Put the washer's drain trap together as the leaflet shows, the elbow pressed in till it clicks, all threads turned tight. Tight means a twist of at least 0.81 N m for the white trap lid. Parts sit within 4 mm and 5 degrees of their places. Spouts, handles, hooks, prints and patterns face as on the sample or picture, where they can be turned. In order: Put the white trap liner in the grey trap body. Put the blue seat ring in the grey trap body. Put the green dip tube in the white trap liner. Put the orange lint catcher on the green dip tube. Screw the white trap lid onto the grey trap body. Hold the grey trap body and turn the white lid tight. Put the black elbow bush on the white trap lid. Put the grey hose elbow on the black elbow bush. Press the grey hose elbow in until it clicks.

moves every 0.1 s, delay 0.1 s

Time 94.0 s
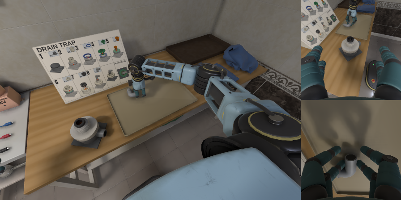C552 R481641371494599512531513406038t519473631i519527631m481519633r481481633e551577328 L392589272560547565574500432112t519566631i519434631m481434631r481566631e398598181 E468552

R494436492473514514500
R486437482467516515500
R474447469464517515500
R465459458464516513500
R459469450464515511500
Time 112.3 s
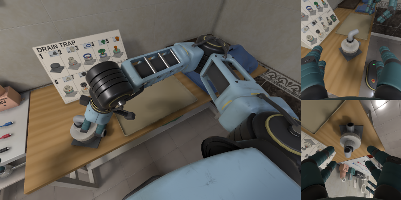C552 R455593298454587518484512402066t518459631i519541631m481541631r481459631e542556332 L392589272560547565574500432112t519566631i519434631m481434631r481566631e398598182 E468552

hold
hold
hold
R502500499
hold
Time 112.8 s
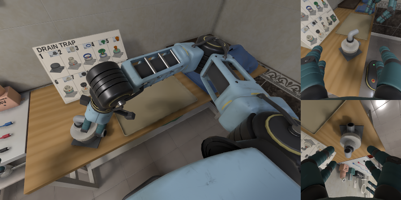C552 R455593299454587518484512402066t518459631i519541631m481541631r481459631e542556332 L392589272560547565574500432112t519566631i519434631m481434631r481566631e398598181 E468552

hold
hold
hold
hold
hold
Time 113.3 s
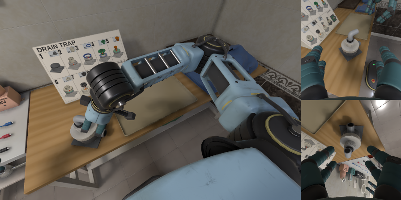C552 R455593299454587518484512402066t518459631i519541631m481541631r481459631e542556332 L392589272560547565574500432112t519566631i519434631m481434631r481566631e398598182 E468552

done
